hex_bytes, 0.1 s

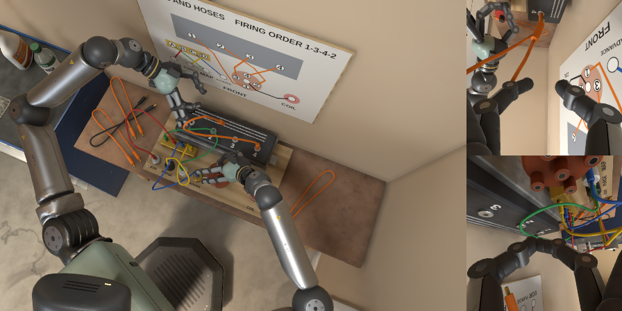R -42 1108 328, -48 70 53, -76 -4 -64, 0, tips 0 -15 140, 23 97 134, 0 -5 138, -23 97 134. L -105 904 461, 73 64 -22, 32 -4 95, 25, tips 0 22 145, 23 -101 131, 0 -21 147, -23 -105 127. Base. Camera 1309, 0 96 29, 100 0 0

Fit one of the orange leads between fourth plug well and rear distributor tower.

800800800800800800FFF8007B88318007E581680084D85E8007E4811800800800800800800CCC800800800800800800800800800800800800800800800
